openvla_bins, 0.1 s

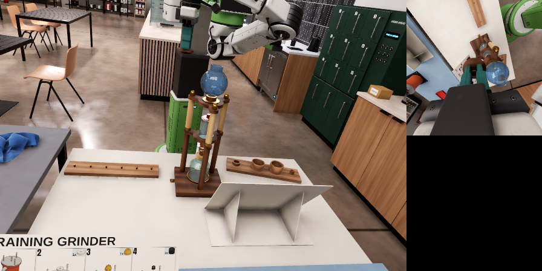R -59 -318 958, -15 87 46, 12 -45 89, 14. Base. Camera 818, 15 -87 -47

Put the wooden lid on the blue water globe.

128 128 128 128 128 128 1 123 143 132
